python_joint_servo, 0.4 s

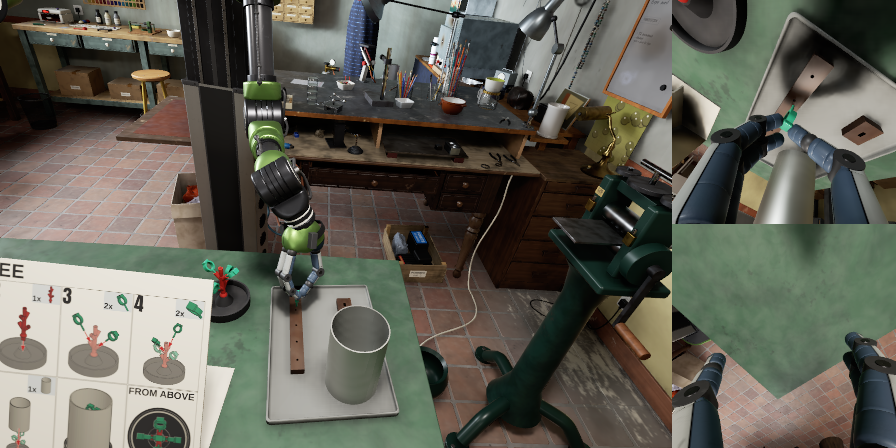R joints 0 65 13 13 -115 20, 700 -197 204, 1 0 -100, 95 -31 1, 126, tips 0 -75 146, 12 74 147, -12 74 147. L joints 28 11 86 -30 -89 -66, 524 492 80, 39 6 -92, -67 70 -24, 4, tips 0 13 145, 12 -9 147, -12 -6 146. Torso joints 783. Base. Camera 1060 661 631, -82 -16 -56, -25 97 9
right.servo_j([-0.002, 1.133, 0.219, 0.221, -2.006, 0.341])
right.gripper.move(0.126)
right.move_thumb(0.000, -0.075, 0.146)
right.move_index(0.012, 0.074, 0.147)
right.move_middle(-0.012, 0.074, 0.147)
left.servo_j([0.480, 0.186, 1.495, -0.522, -1.548, -1.160])
left.gripper.move(0.004)
left.move_thumb(0.000, 0.013, 0.145)
left.move_index(0.012, -0.009, 0.147)
left.move_middle(-0.012, -0.006, 0.146)
torso.move(0.783)
base.move(0.000, 0.000, 0.000)

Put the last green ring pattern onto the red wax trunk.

right.servo_j([-0.002, 1.136, 0.213, 0.221, -2.003, 0.340])
left.servo_j([0.411, 0.115, 1.745, -0.525, -1.659, -1.310])
left.gripper.move(0.001)
left.move_thumb(0.000, 0.011, 0.145)
left.move_index(0.012, -0.006, 0.145)
